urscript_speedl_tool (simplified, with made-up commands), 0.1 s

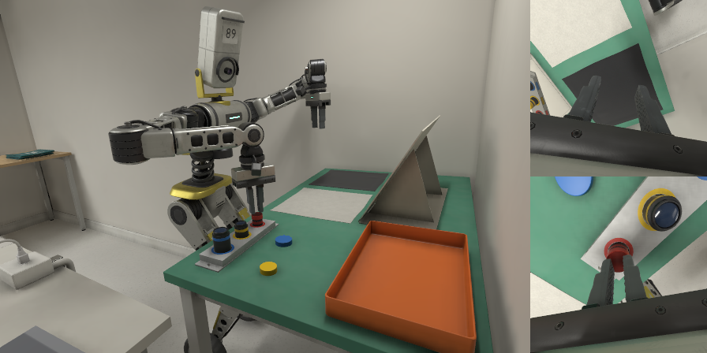R -47 297 789, 0 100 1, -92 0 -38, 14. L 198 115 1166, 0 100 0, -34 0 94, 45. Base. Camera 366, -2 25 97, 100 7 0

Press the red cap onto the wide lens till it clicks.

right: speedl(in_tool([0.001, -0.001, 0.034, 0.00, 0.00, 0.00]), a=5)
right: rq_move(223)
left: speedl(in_tool([0.000, 0.000, 0.000, 0.00, 0.00, 0.00]), a=5)
left: rq_move(151)
set_base([0.000, 0.000, 0.00])
